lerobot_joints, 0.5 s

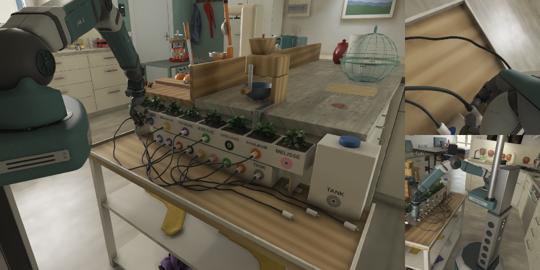R joints -59 64 72 35 -66, 396 505 101, 41 -38 -83, -40 74 -54, 3, tips 17 34 105, 19 58 107, 6 46 62. Torso joints 664. Base. Camera 143 -571 504, 40 83 -39, 90 -44 -1
{"j1.pos": -58.6, "j2.pos": 63.6, "j3.pos": 72.0, "j4.pos": 35.0, "j5.pos": -65.6, "grip.pos": 3, "thumb_x.pos": 17.5, "thumb_y.pos": 34.4, "thumb_z.pos": 105.4, "index_x.pos": 19.0, "index_y.pos": 58.1, "index_z.pos": 107.2, "middle_x.pos": 6.2, "middle_y.pos": 45.7, "middle_z.pos": 62.4, "t1.pos": 663.8, "forward.pos": 0.0, "left.pos": 0.0, "turn_left.pos": 0.0}

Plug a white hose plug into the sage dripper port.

{"j1.pos": -58.1, "j2.pos": 61.1, "j3.pos": 77.9, "j4.pos": 24.6, "j5.pos": -63.6, "grip.pos": 0, "thumb_x.pos": 18.6, "thumb_y.pos": 44.5, "thumb_z.pos": 101.3, "index_x.pos": 21.1, "index_y.pos": 46.0, "index_z.pos": 99.1, "middle_x.pos": 6.2, "middle_y.pos": 45.3, "middle_z.pos": 62.3, "t1.pos": 663.8, "forward.pos": 0.0, "left.pos": 0.0, "turn_left.pos": 0.0}
